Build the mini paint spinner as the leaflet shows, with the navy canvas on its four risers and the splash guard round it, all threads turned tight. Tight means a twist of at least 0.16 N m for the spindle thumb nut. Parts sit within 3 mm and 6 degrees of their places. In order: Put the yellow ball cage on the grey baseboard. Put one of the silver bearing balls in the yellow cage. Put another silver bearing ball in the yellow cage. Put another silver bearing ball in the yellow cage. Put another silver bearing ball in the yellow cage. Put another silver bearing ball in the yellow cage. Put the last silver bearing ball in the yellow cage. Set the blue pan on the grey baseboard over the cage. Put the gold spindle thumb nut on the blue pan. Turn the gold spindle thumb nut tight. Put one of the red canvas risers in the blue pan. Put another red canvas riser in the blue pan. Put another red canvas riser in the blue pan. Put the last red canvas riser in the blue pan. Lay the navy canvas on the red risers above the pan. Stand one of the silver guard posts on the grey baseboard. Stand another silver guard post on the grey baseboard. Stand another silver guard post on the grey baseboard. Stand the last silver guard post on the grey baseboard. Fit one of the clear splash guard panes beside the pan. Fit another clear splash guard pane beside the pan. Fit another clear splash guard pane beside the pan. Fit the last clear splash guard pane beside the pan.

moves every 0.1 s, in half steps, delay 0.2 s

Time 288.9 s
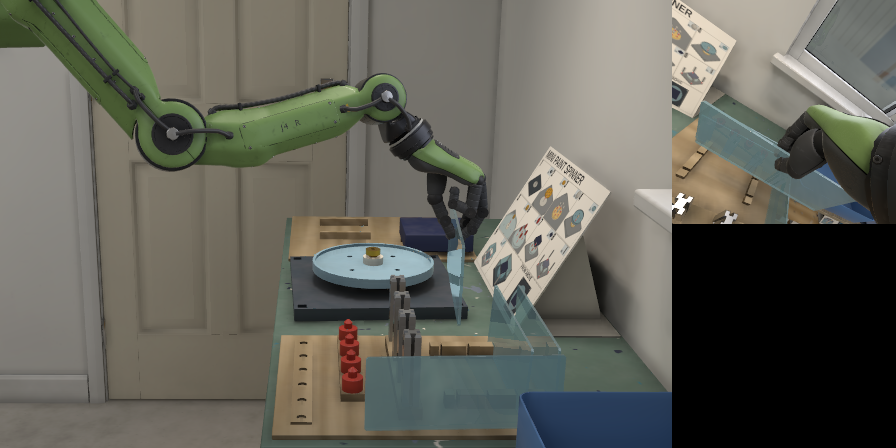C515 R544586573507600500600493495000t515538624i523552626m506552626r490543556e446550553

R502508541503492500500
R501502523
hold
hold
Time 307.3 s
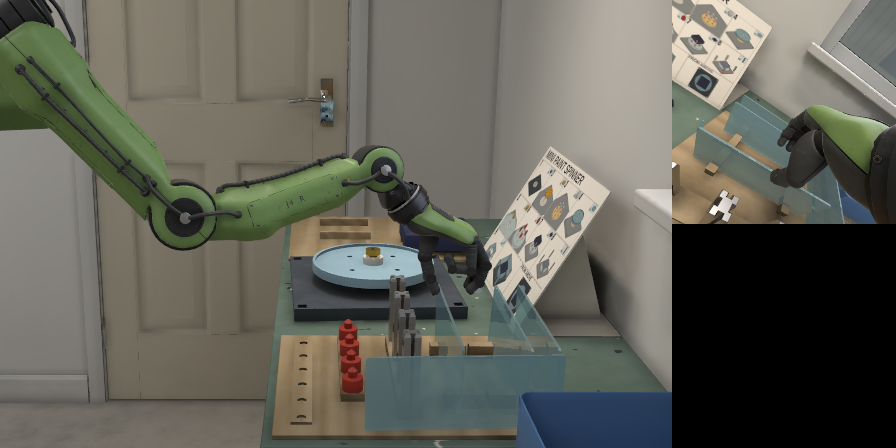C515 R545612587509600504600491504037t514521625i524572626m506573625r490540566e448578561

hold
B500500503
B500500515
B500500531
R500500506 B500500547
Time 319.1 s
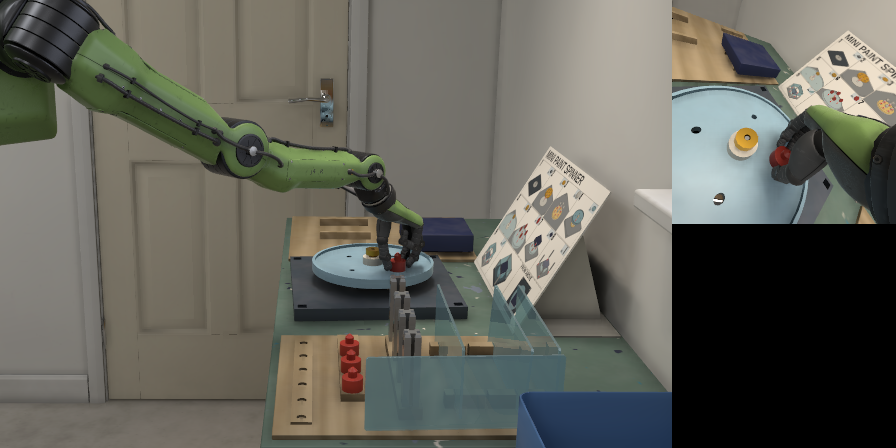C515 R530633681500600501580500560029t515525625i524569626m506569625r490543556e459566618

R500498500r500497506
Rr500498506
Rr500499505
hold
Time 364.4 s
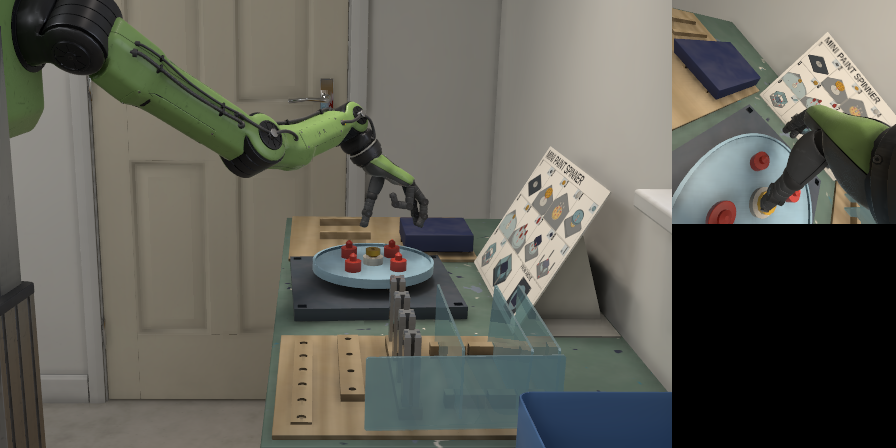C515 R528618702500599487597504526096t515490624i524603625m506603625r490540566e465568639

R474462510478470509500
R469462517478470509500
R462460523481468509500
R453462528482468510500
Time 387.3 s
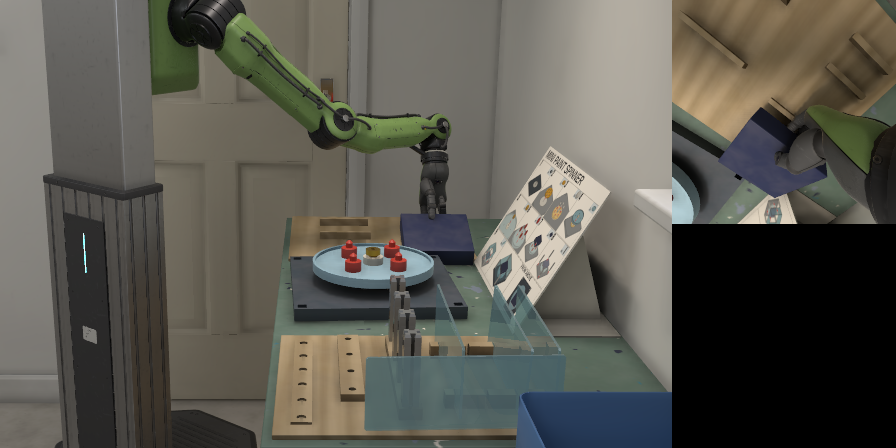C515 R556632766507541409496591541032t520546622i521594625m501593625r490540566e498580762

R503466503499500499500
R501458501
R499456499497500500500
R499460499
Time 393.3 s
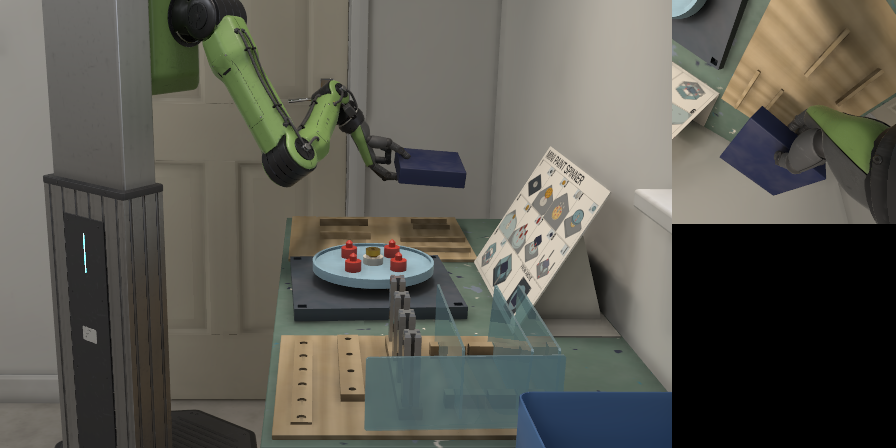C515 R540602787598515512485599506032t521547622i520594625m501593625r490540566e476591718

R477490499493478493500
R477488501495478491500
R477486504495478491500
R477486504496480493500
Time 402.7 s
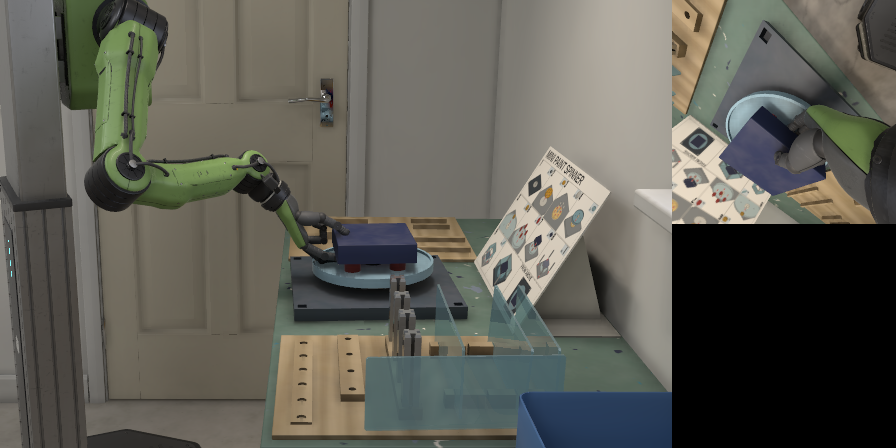C515 R504621691598509517492600494032t521546622i520594625m501593625r490540566e408584638

hold
hold
Rt499505498i500500501m500499500
Rt498482502i500500501
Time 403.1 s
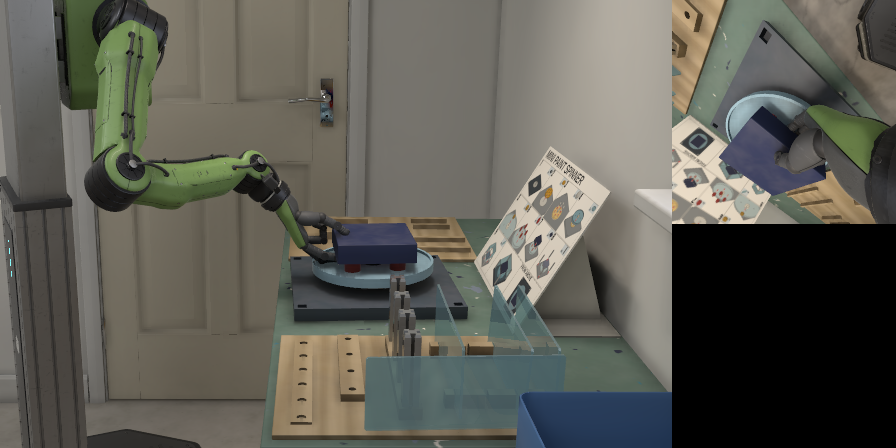C515 R504621691598509517492600494032t521546622i520594625m501593625r490540566e408584638

Rt499482502i500499500m500499500
Rt500481501
Rt498480500m500501500
Rt498488500
Rt498495500
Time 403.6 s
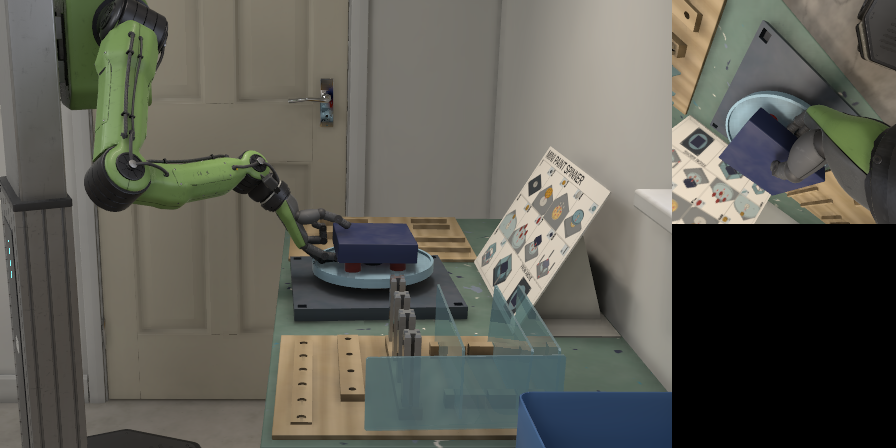C515 R504621691598509517492600494048t520529624i520594625m501592625r490540566e407584638

hold
hold
R494502500497502503500
R486504499497504505500
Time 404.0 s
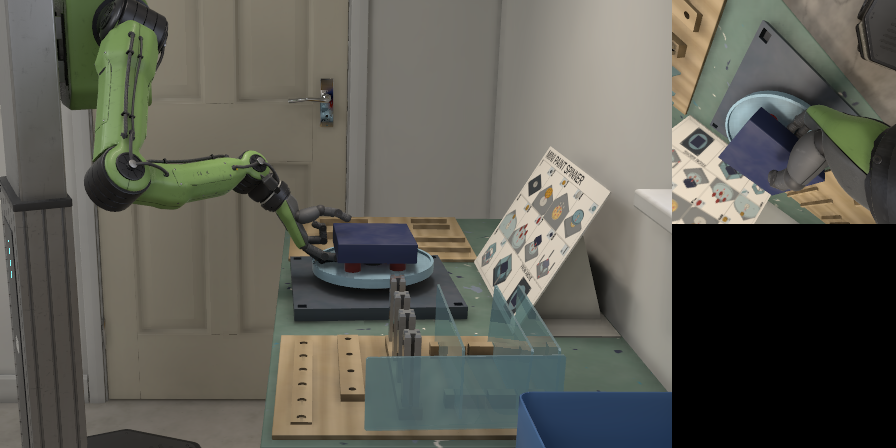C515 R504621691598509517492600494060t518518624i520594625m501592625r490540566e407584638

R480502499498506507500
R473500497497506508500m500502500
R468492497495506507500
R466484495497506505500m499504499
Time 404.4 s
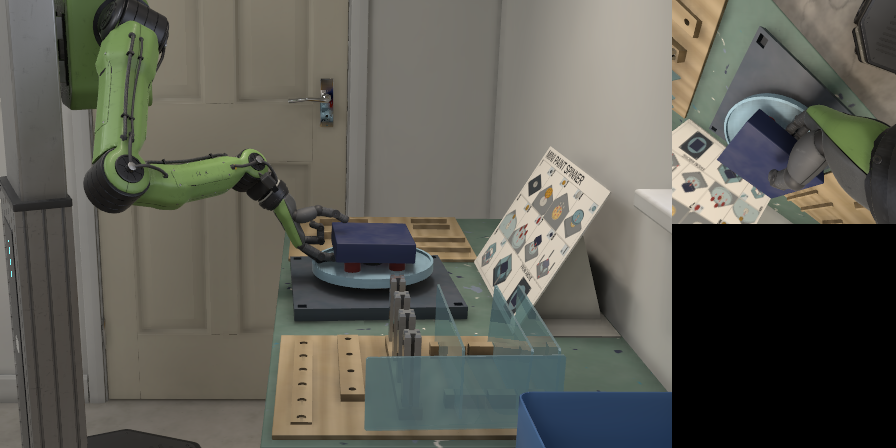C515 R502622691598511515490599493057t517519624i520594625m502589626r490540566e407585639

R476468497
R487456498499502499500
R493456495500498497500t499501501
R495462491502496496500
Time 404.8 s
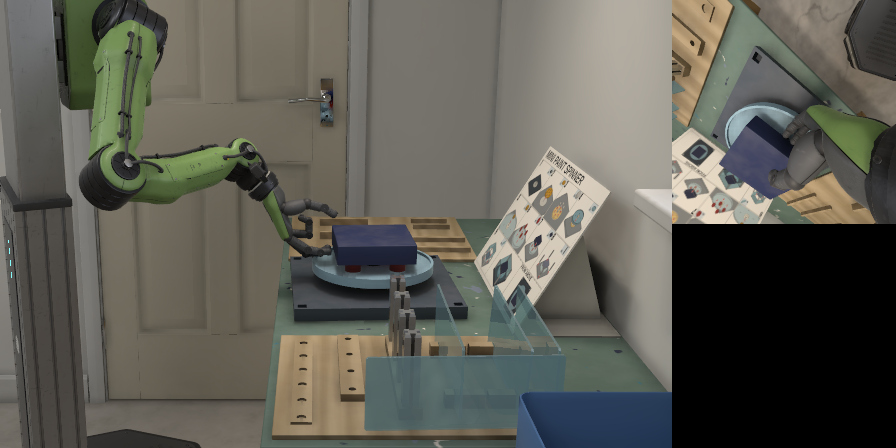C515 R497619690598515511486599492058t517519624i520594625m502591625r490540566e406582636

R498474480
R503484473499500501500
R506488473497502503500
R505490479497502503500
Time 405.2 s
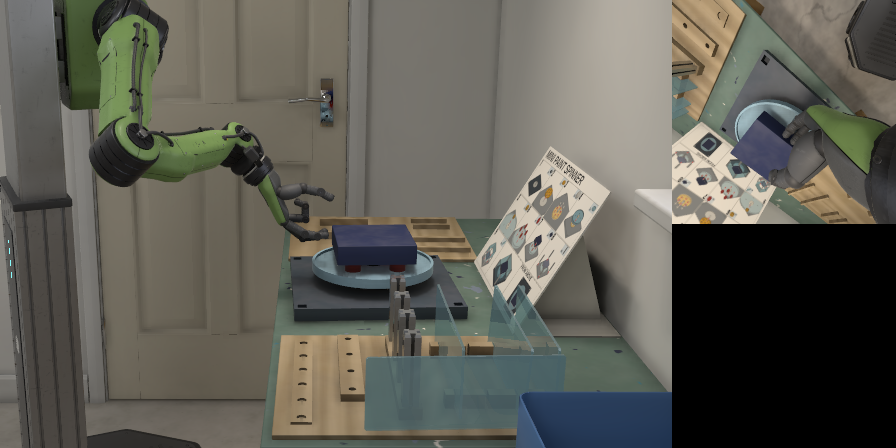C515 R495610688598513512488599492058t517520625i520594625m501591625r490540566e415568627

R505490485
R506490489498500504500
R505490493
R506492500500500506500
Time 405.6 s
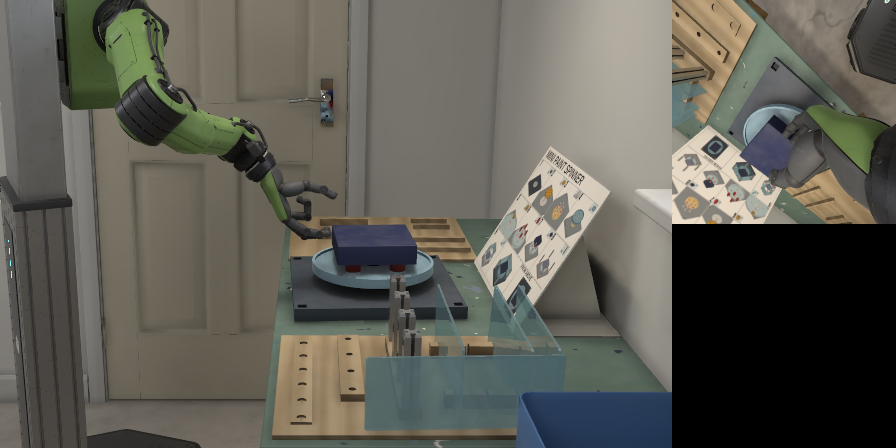C515 R496608684598515511486599490057t517520625i520594625m501591625r490540566e427550622

R504494504500498506500
R504498510501498507500
R501500513501500507500
R498504518500498508500
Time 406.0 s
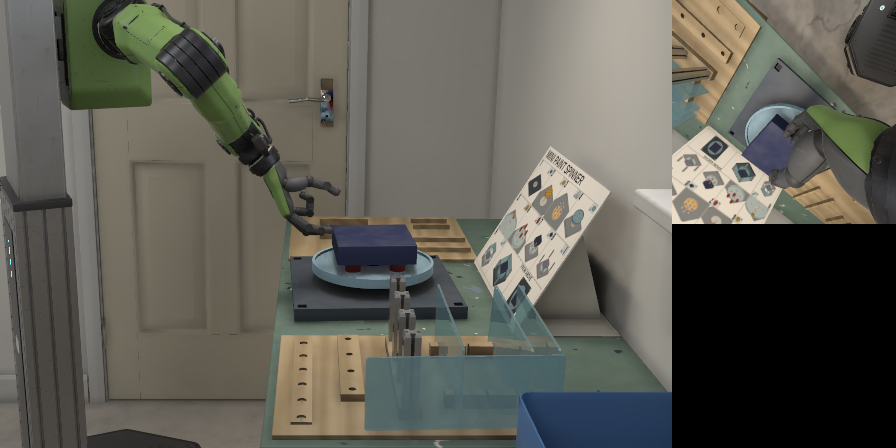C515 R497606683598518512483598490057t517520625i520594625m501591625r490540566e444532625

R496506522501498510500
R494508524502498509500
R492502521502498506500
R489496515
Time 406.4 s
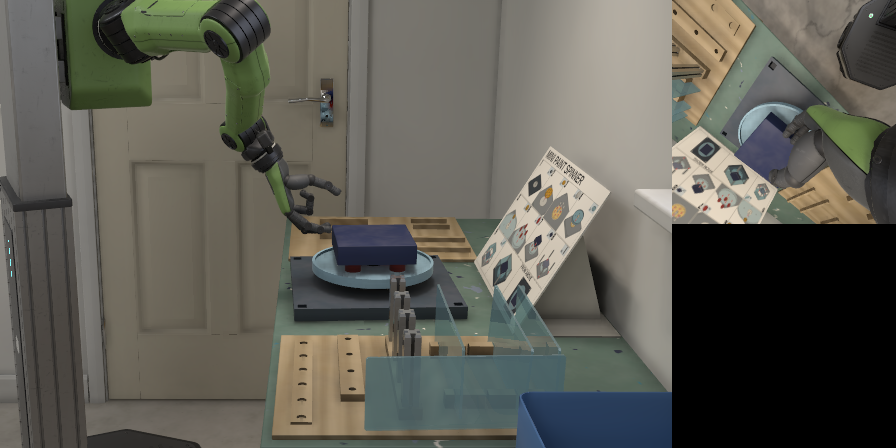C515 R497606687596524513477597490057t517520625i520594625m501591625r490540566e461519637

R491496508
hold
hold
hold
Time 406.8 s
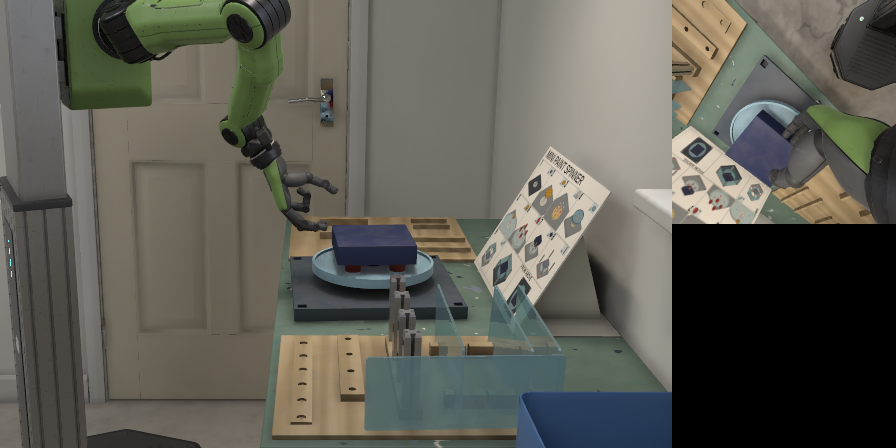C515 R495606690595526515475596491057t517520625i520594625m501591625r490540566e467515644

R500500500
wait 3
R500496500e500496500
R500484500e500484500
R500470500e500470500
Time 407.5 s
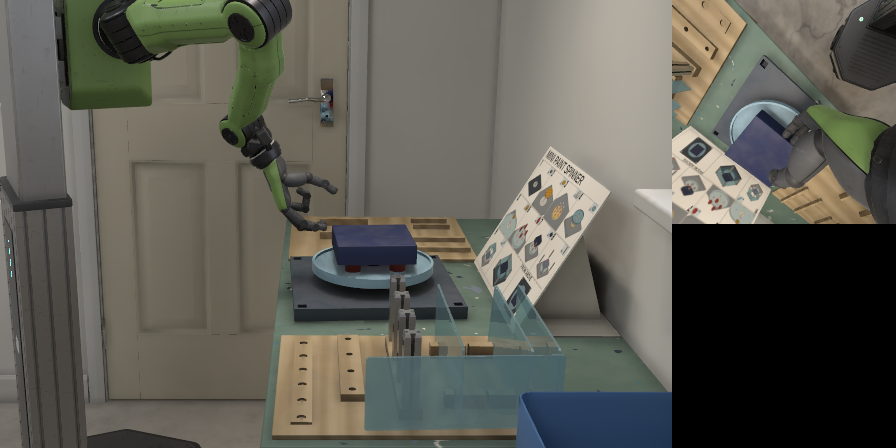C515 R495606690595527515475596491057t517520625i520594625m501591625r490540566e467515644

R500468500e500466500
R500476500e500476500
Re500490500
R500500500
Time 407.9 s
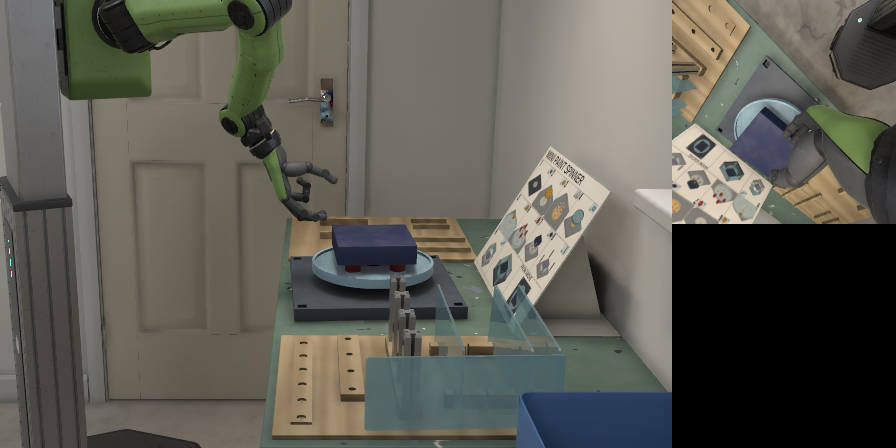C515 R495601690595526515475596491057t517520625i520594625m501591625r490540566e467510644

hold
hold
hold
B500500495
B500500482
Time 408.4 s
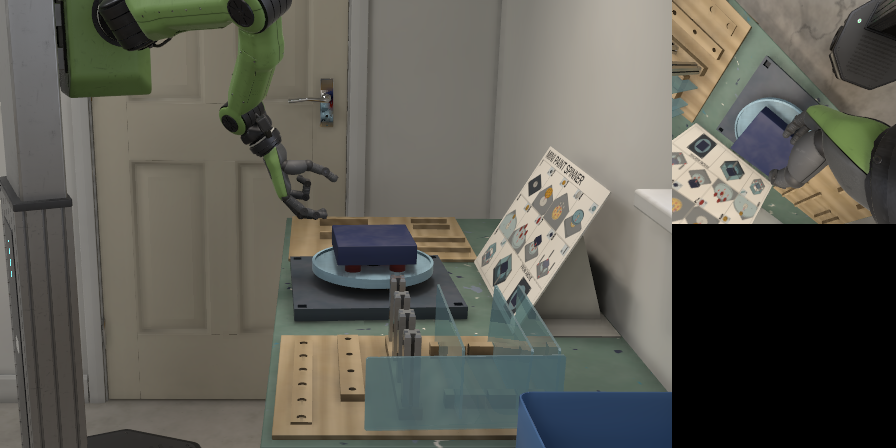C515 R496600690595527515475596491057t517520625i520594625m501591625r490540566e467508644

R499500499 B500500465
R497500497500500500500 B500500455
B500500458
B500500472
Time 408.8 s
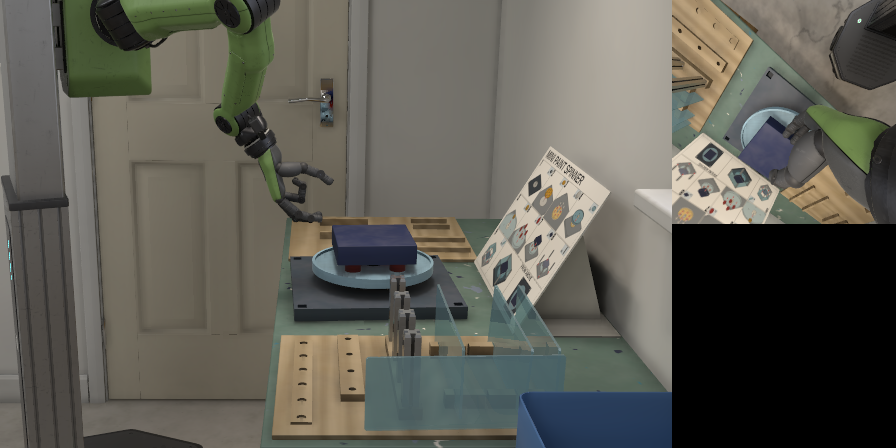C515 R492600681596527508474596493057t517520625i520594625m501591625r490540566e462509639

hold
R502500506
hold
R500500500
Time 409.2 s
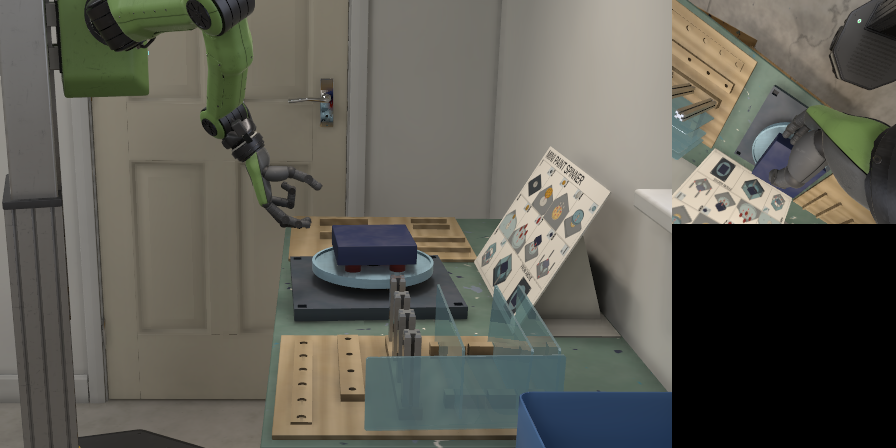C515 R488600673596527501474596495057t517520625i520594625m501591625r490540566e453509631

hold
hold
hold
hold
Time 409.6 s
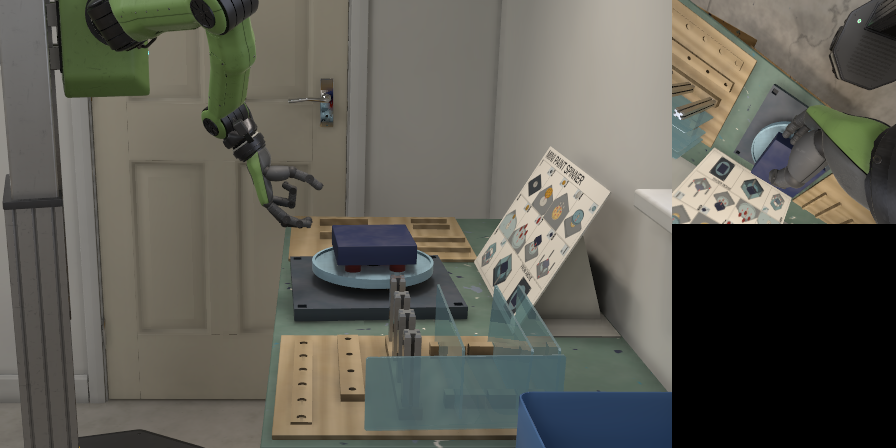C515 R489600673596527501473596494057t517520625i520594625m501591625r490540566e454508632

R508498491503506497500t498499500i503492500m505493500
R515498481507514493500i503488500m505488500
R523496469510520491500i503488500m504488500
R526494460513526488500i501488500m501490500
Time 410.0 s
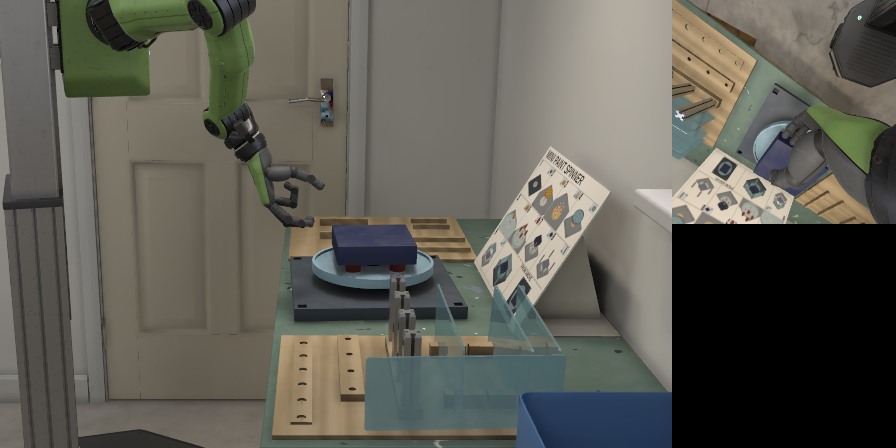C515 R490600672597525499475597497054t516520625i522589625m504587625r490540566e453509630

R528496456516528485500t501508498i500497500m500498499
R528496456518530487500t500500499i500498500m500497500
R524496457518530487500t500504500i500497500m500497500
R522496462518530487500t501513497i499490499m500490498r500500498
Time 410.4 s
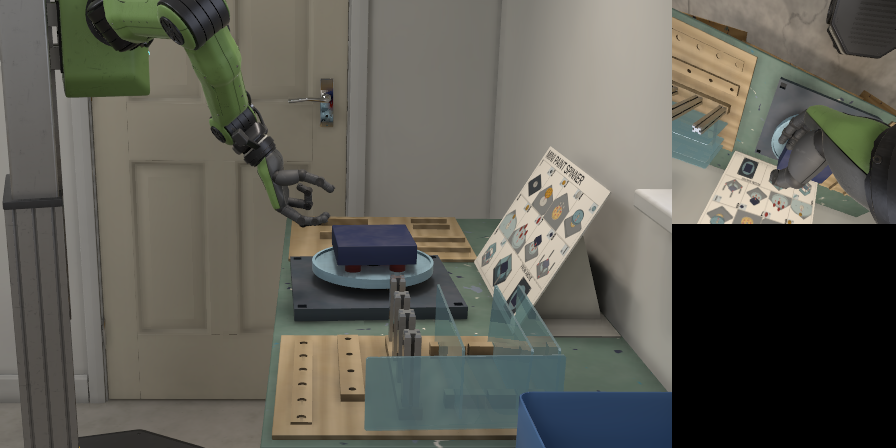C515 R496599663597518482484598512040t515523624i524578625m506577625r490540566e444514623

R519498461519530486500t500501500i500499500m500499500r501500500
R518500463519528486500t500494501i500500501r500500501
R515500465519528486500t499489502i501503501
R513500467519528486500
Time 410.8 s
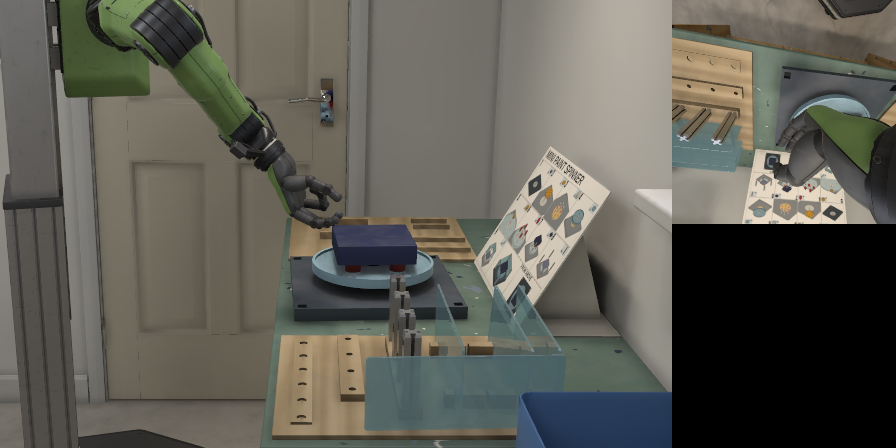C515 R500598654593513465497597526026t516530622i523572625m506570624r490540565e434521618

R514502471519528488500
R514502474521528487500
R511502477521528487500
R511502479521528487500
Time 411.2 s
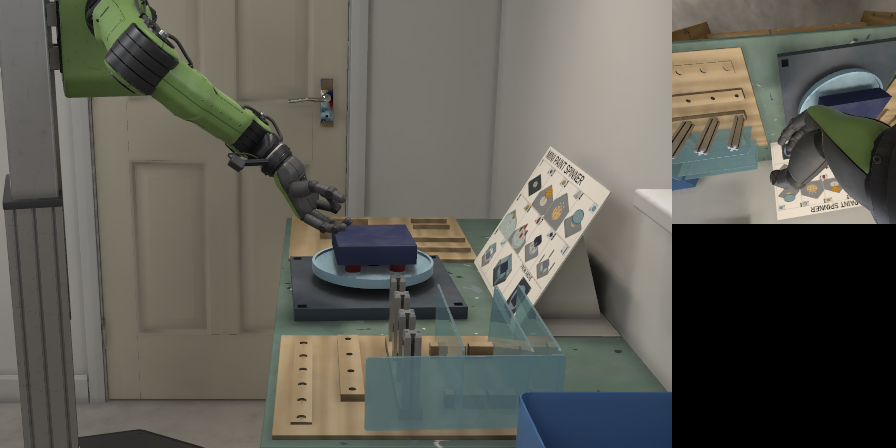C515 R503599645583510446515591540040t515519624i524575626m506574625r490540566e425531615

R512502481521528487500
R512502484521528487500
R514502485521528487500
R512502487522526486500
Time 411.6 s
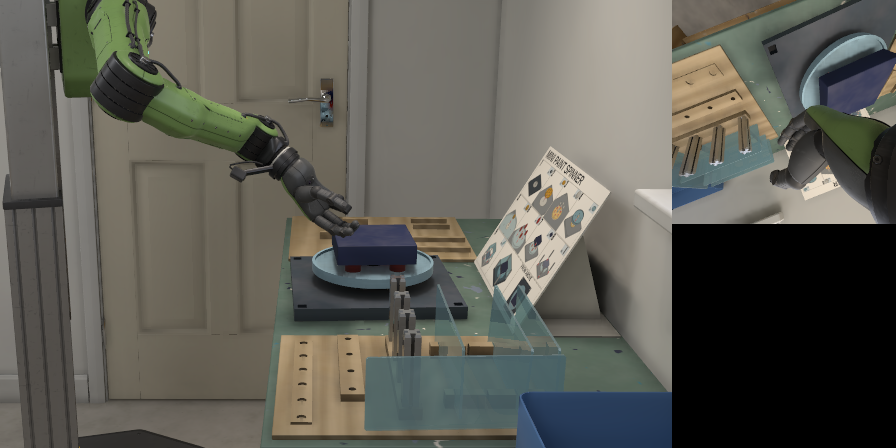C515 R504600641573512432531582548040t515519624i524575626m506574625r490540566e418542616

R512500487522526486500
R513498488521528487500
R513498491521528487500
R513498491521528487500
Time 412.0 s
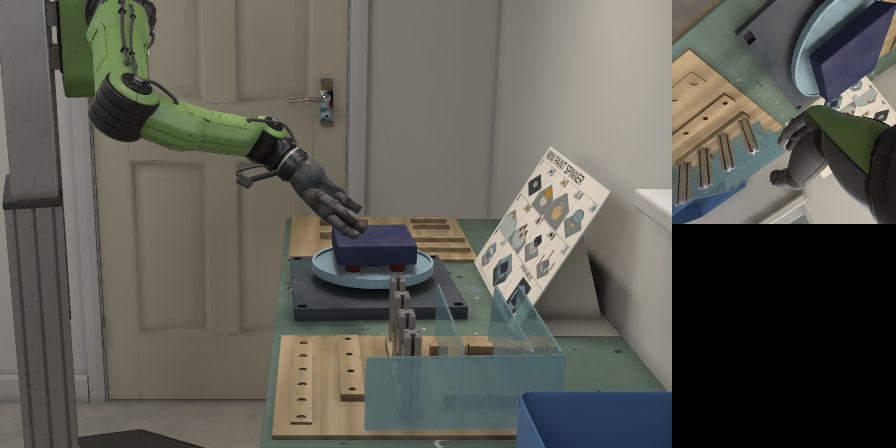C515 R506600637559518421549570552040t515519624i524575626m506574625r490540566e416550618

R513496491521526487500
R512496489522528486500
R512496489521528487500
R513496491521528487500
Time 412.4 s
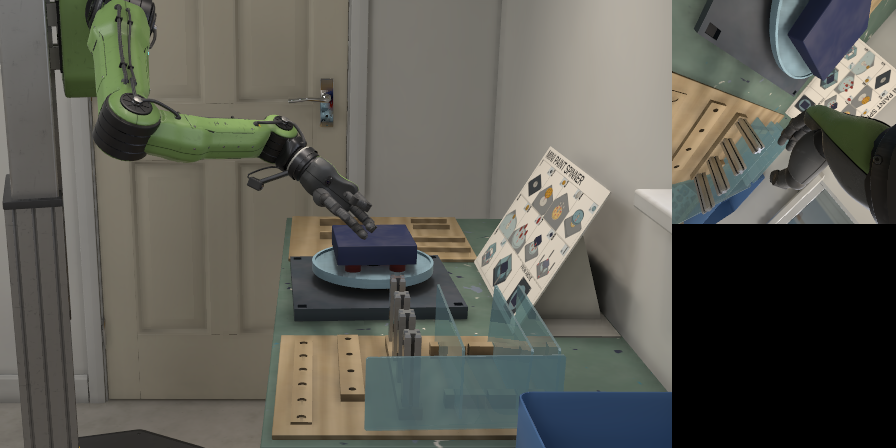C515 R509601634542527413568554550040t515519624i524575626m506574625r490540566e416558622

R513496491519526486500
R513494491519526486500
R512494489519528486500
R512494489519528486500
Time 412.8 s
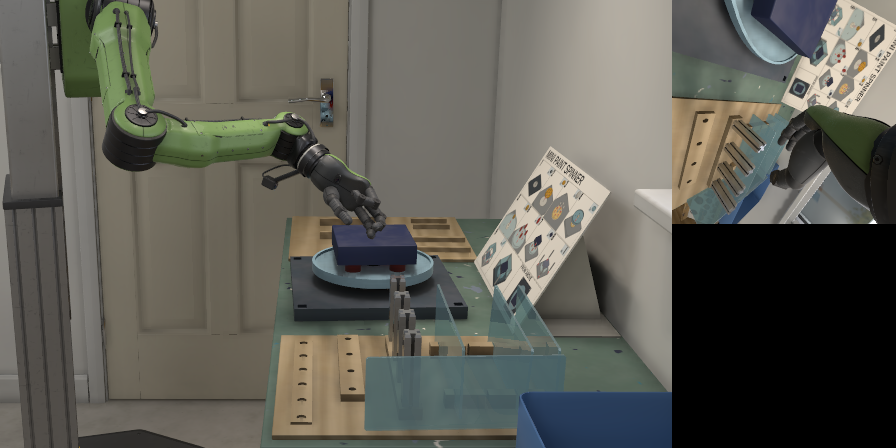C515 R511601632526537411582539541040t515519624i524575626m506574625r490540566e418563625

R512494489519528486500
R512494489519528486500
R513494488519528486500
R513494488518528484500
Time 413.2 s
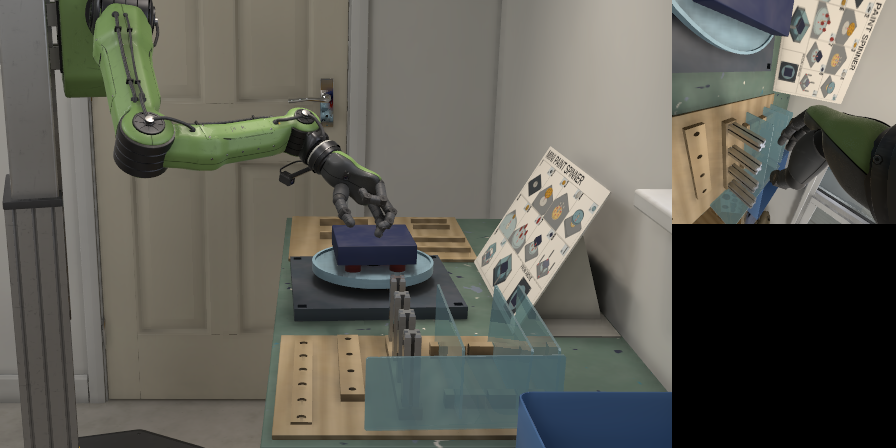C515 R513600630512548413593525527040t515519624i524575626m506574625r490540566e421567628

R511494488518528484500
R511494488518528484500
R511496488518528484500
R511496488516530485500
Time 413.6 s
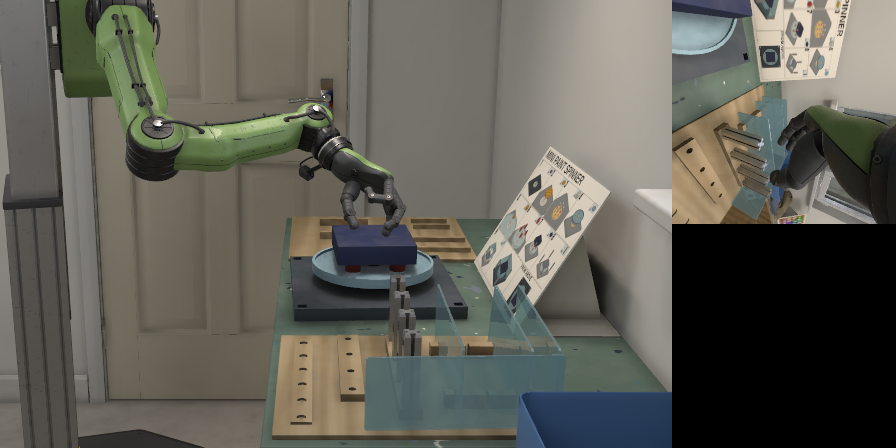C515 R515599627500560420599511509040t515519624i524575626m506574625r490540566e425568631

R511496488516530485500
R511498488516528485500
R509498486516530485500
R509498486515530484500
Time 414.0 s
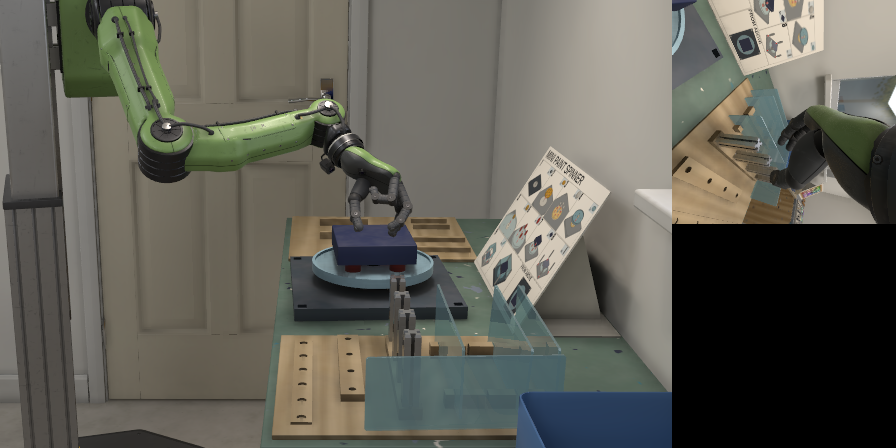C515 R517599625492569428599501490040t515519624i524575626m506574625r490540566e429570634

R509498486515530484500
R509500486515530484500
R509500486515530484500
R509500489515530484500
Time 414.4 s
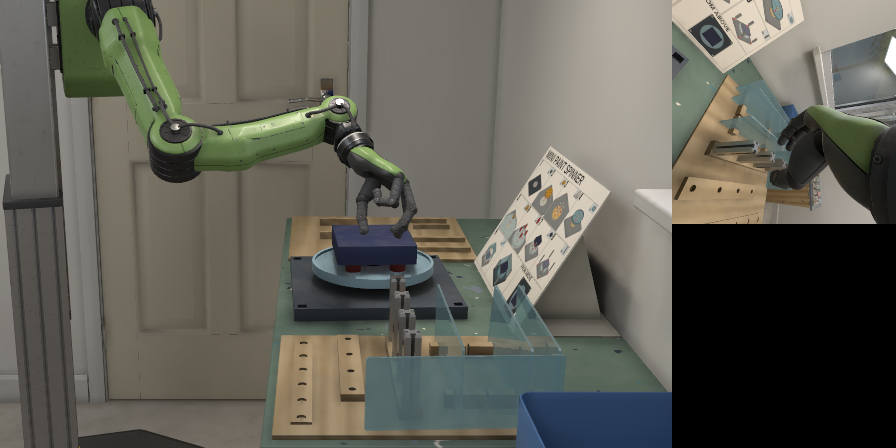C515 R519600623486579440594492467040t515519624i524575626m506574625r490540566e433570636

R508502488514530485500
R508502488514530485500
R508504488514530485500
R508506488514532485500
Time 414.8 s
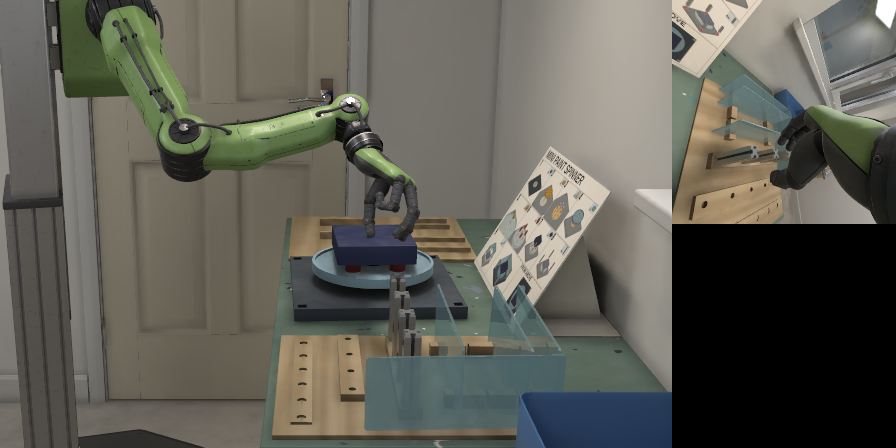C515 R521600621483587454583487446040t515519624i524575626m506574625r490540566e437570639

R506506489514532485500
R508506491514530485500
R506508489512530487500
R505508490512532487500
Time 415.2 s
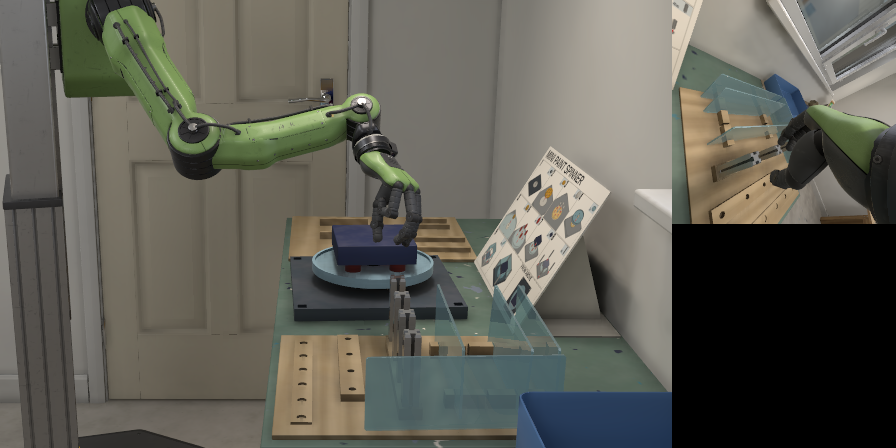C515 R523602619484593468566486426040t515519624i524575626m506574625r490540566e441570641

R506508492512532487500
R506510492512532487500
R505512493512534487500
R503512495511532488500
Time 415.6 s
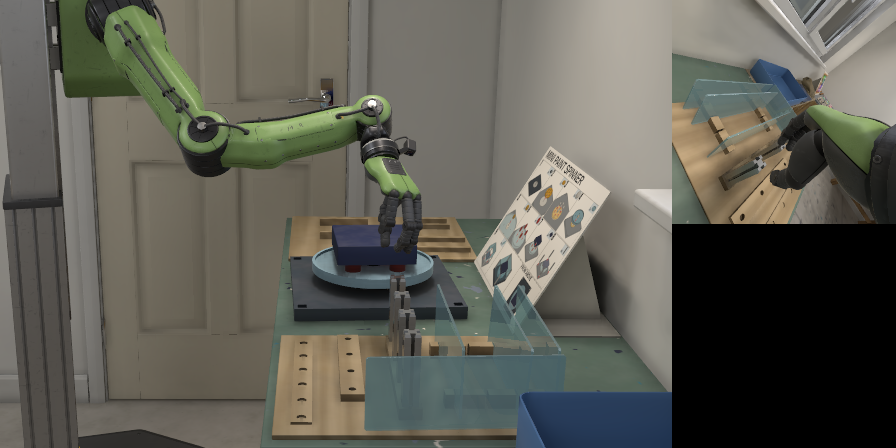C515 R525604617488598482543488410040t515519624i524575626m506574625r490540566e445569644

R500508497506518495500
R499502499501506499500
hold
hold
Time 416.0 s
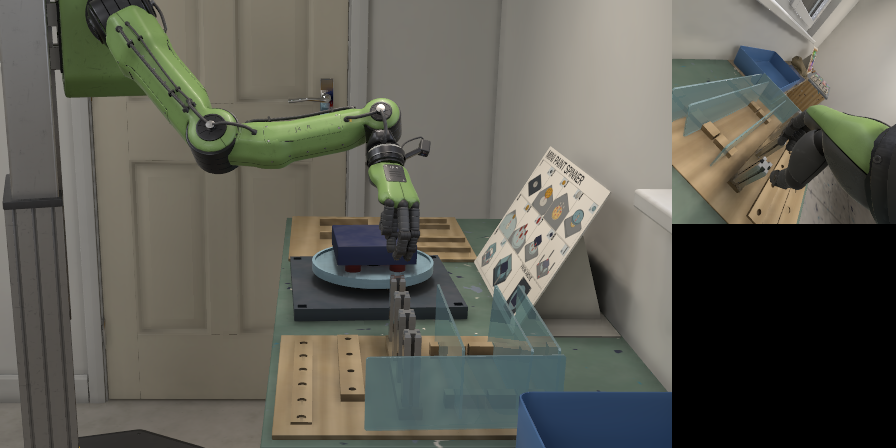C515 R526606616492599490525492403040t515519624i524575626m506574625r490540566e449569646

hold
R501506499504514496500
R503514497508528491500
R504516499509532489500
R501516499508530491500
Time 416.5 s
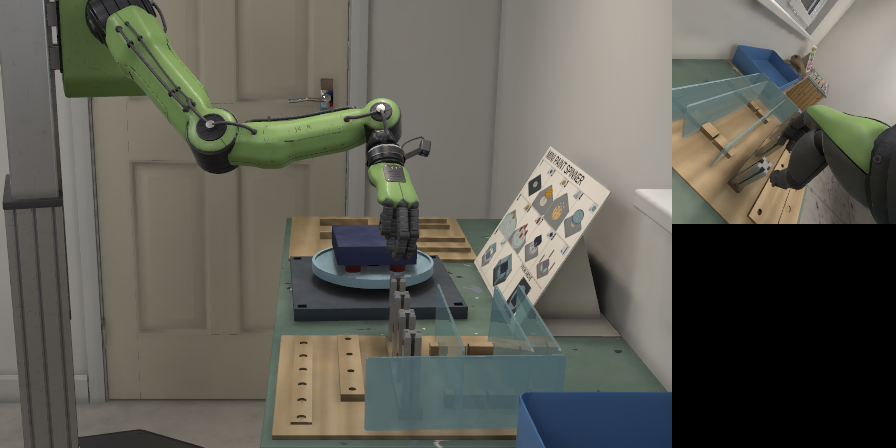C515 R526607616493599491521493402040t515519624i524575626m506574625r490540566e449568647

R500512500507524493500
R499508501504516496500
R500504500503508497500
R500502500
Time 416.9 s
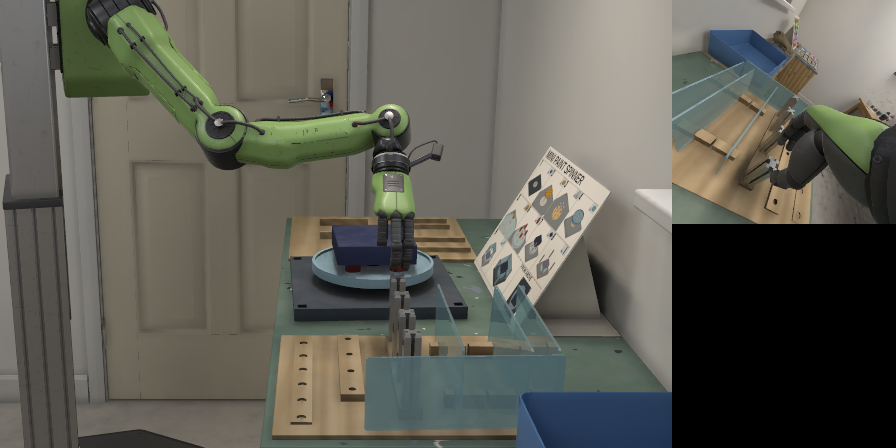C515 R526610616499600499499499400040t515519624i524575626m506574625r490540566e453567650

hold
hold
hold
R499506501497494500500
R500516503497490500500
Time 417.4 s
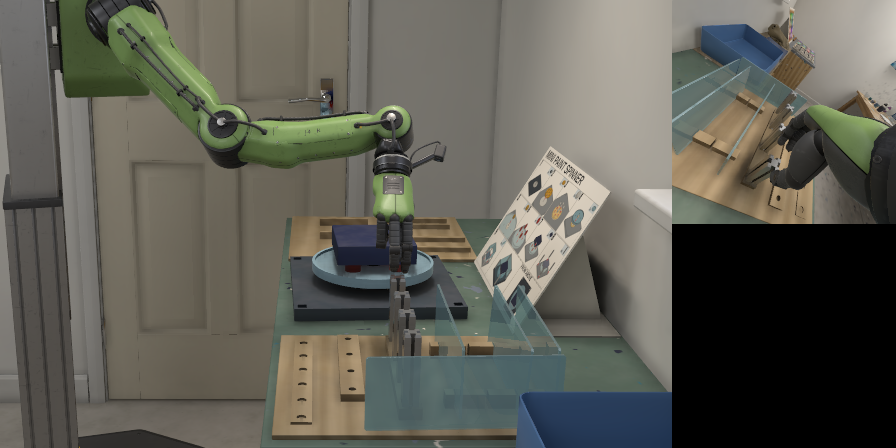C515 R527611616500600500495500400040t515519624i524575626m506574625r490540566e454567650

R499528501499490501500
R500536500500492500500
R500536500
R499532501501498499500
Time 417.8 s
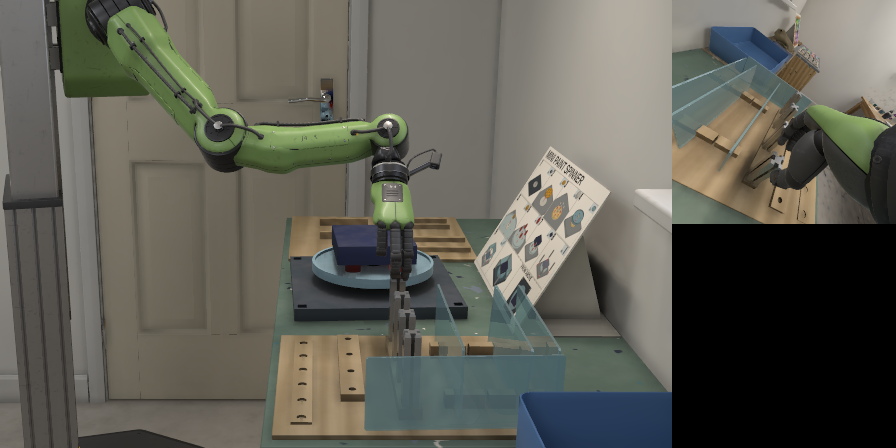C515 R526615616499600499501499400040t515519624i524575626m506574625r490540566e452569650

R499518501
R500506500
hold
hold
